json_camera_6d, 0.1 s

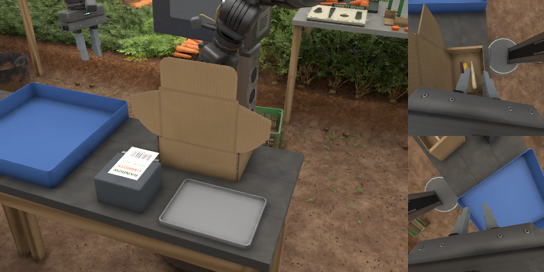R -305 -222 1124, 11 89 43, -67 39 -63, 30. L 8 -134 1048, -34 64 69, 61 -41 68, 27. Base. Camera 671, 1 -84 -55
{"right": {"position": [-0.305, -0.222, 1.124], "rotation": [0.736, 0.221, -0.639, -0.668, 0.389, -0.635], "gripper": 0.030}, "left": {"position": [0.008, -0.134, 1.048], "rotation": [-0.718, -0.651, 0.247, 0.606, -0.411, 0.681], "gripper": 0.027}, "base": [0.000, 0.000, 0.000]}

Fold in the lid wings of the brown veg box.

{"right": {"position": [-0.305, -0.225, 1.123], "rotation": [0.772, 0.207, -0.601, -0.627, 0.407, -0.664], "gripper": 0.030}, "left": {"position": [0.007, -0.133, 1.048], "rotation": [-0.719, -0.650, 0.246, 0.605, -0.412, 0.681], "gripper": 0.027}, "base": [0.000, 0.000, 0.000]}
